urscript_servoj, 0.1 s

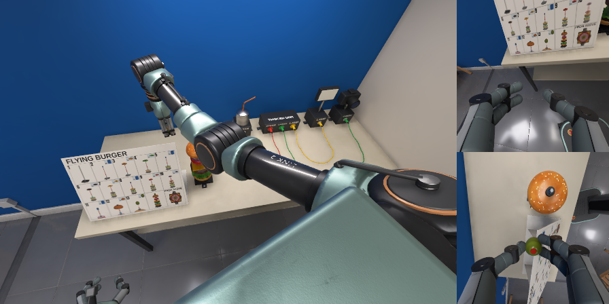R joints 61 -14 43 -7 -105 -160, 665 -97 1189, 0 0 -100, -99 17 0, 17, tips 0 -19 145, 12 16 146, -12 16 146. L joints -51 2 135 0 -37 69, 320 240 1046, 73 0 -69, -26 -93 -27, 32, tips 0 25 146, 12 -24 147, -12 -24 147. Torso joints 945. Base. Head -30 52. Camera 116 -37 1700, 53 -31 -79, -50 -87 0
servoj([1.0719, -0.2467, 0.7461, -0.1183, -1.8258, -2.7848]) # right
rq_move(220) # right
set_thumb([0.000, -0.019, 0.145]) # right
set_index([0.012, 0.016, 0.146]) # right
set_middle([-0.012, 0.016, 0.146]) # right
servoj([-0.8958, 0.0266, 2.3594, 0.0008, -0.6471, 1.2120]) # left
rq_move(191) # left
set_thumb([0.000, 0.025, 0.146]) # left
set_index([0.012, -0.024, 0.147]) # left
set_middle([-0.012, -0.024, 0.147]) # left
set_torso([0.945])
set_base([0.000, 0.000, 0.0000])
set_head([-0.5230, 0.9072])

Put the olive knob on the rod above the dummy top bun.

servoj([1.0790, -0.2461, 0.7302, -0.1178, -1.8186, -2.7833]) # right
rq_move(250) # right
set_thumb([0.000, -0.004, 0.139]) # right
set_index([0.012, 0.005, 0.142]) # right
set_middle([-0.012, 0.005, 0.142]) # right
servoj([-0.8917, 0.0284, 2.3577, 0.0016, -0.6502, 1.2132]) # left
rq_move(190) # left
set_index([0.012, -0.025, 0.147]) # left
set_middle([-0.012, -0.025, 0.147]) # left
set_base([-0.015, 0.008, -0.0766])
